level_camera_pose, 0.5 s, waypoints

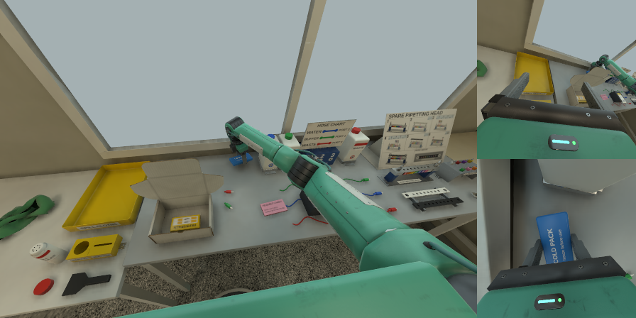R 19 604 627, 16 99 2, 47 -6 -88, 58. L -622 310 117, 25 34 91, 94 -31 -15, 110. Base. Head -8 44. Camera 662, 0 70 72, 100 0 0
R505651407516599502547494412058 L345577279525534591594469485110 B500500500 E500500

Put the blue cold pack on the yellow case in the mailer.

R507651392504600501597496477050 L345577279525534591594470485110
